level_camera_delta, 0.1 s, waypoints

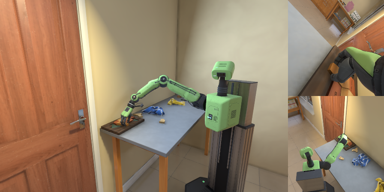R -160 497 1145, -16 98 14, -55 3 -83, 31, tips 15 24 124, 24 70 125, 6 71 125, -10 43 56. Base. Camera 1420, 0 23 97, 100 2 0

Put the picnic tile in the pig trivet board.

R500495500499500500486t502524493i498489497m500488495r500500500 B500500500
